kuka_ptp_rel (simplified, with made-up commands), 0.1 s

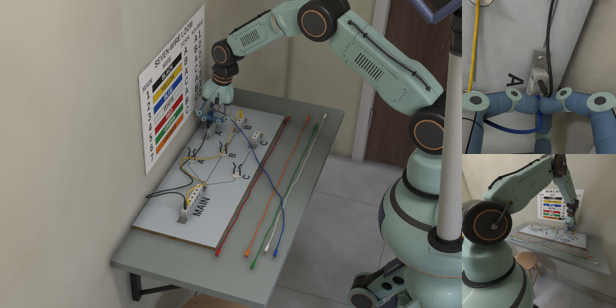R joints 16 48 75 9 38 -8, 621 -169 54, 21 0 -98, 95 -25 20, 3, tips 0 -9 131, 7 4 132, -6 9 133. Torso joints 274. Base. Camera -9 1444 1254, 26 -75 -61, -94 -34 2

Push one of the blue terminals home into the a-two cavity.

PTP_REL {A1 0.05, A2 0.25, A3 -0.41, A4 -0.01, A5 0.18, A6 -0.02}
GRIP(6.5)
